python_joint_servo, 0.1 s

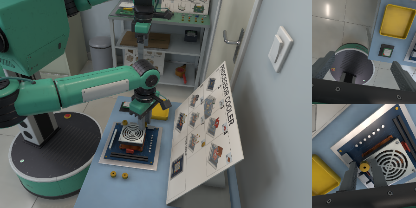R joints 93 30 -95 82 -88 87 -117, 678 -154 80, 1 -1 -100, -20 -98 1, 27. L joints 108 30 -92 99 107 -94 85, 560 94 225, 0 0 -100, 26 -97 0, 110. Torso joints 510. Camera 909 -685 675, -26 71 -66, 93 37 4
right.servo_j([1.628, 0.516, -1.658, 1.424, -1.530, 1.520, -2.037])
right.gripper.move(0.027)
left.servo_j([1.887, 0.526, -1.603, 1.733, 1.862, -1.648, 1.476])
left.gripper.move(0.110)
torso.move(0.510)

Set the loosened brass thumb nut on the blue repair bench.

right.servo_j([1.626, 0.519, -1.655, 1.427, -1.531, 1.517, -1.522])
